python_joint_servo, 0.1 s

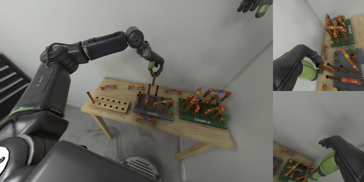R joints 129 26 -82 60 -94 99 -144, 551 -181 522, 0 0 -100, 100 -4 0, 96, tips 15 -12 123, 21 106 124, 4 106 125, -13 107 122, -28 104 102. L joints 97 37 -84 93 96 -61 1, 529 62 243, 2 -3 -100, -56 83 -4, 7, tips 15 -34 124, 25 -56 126, 7 -56 125, -10 -43 56, -22 -41 51. Torso joints 456. Base. Camera 99 26 558, 64 22 -74, 32 -95 0
right.servo_j([2.248, 0.448, -1.431, 1.048, -1.643, 1.734, -2.519])
right.gripper.move(0.096)
right.move_thumb(0.015, -0.012, 0.123)
right.move_index(0.021, 0.106, 0.124)
right.move_middle(0.004, 0.106, 0.125)
right.move_ring(-0.013, 0.107, 0.122)
right.move_little(-0.028, 0.104, 0.102)
left.servo_j([1.695, 0.647, -1.467, 1.629, 1.672, -1.058, 0.020])
left.gripper.move(0.007)
left.move_thumb(0.015, -0.034, 0.124)
left.move_index(0.025, -0.056, 0.126)
left.move_middle(0.007, -0.056, 0.125)
left.move_ring(-0.010, -0.043, 0.056)
left.move_little(-0.022, -0.041, 0.051)
torso.move(0.456)
base.move(0.000, 0.000, 0.000)

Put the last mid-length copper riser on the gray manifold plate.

right.servo_j([2.245, 0.453, -1.431, 1.058, -1.642, 1.732, -2.513])
left.servo_j([1.712, 0.508, -1.539, 1.565, 1.518, -1.005, 0.271])
left.gripper.move(0.000)
left.move_thumb(0.018, -0.051, 0.118)
left.move_index(0.022, -0.046, 0.122)
left.move_middle(0.006, -0.049, 0.121)
left.move_little(-0.021, -0.041, 0.051)
torso.move(0.458)
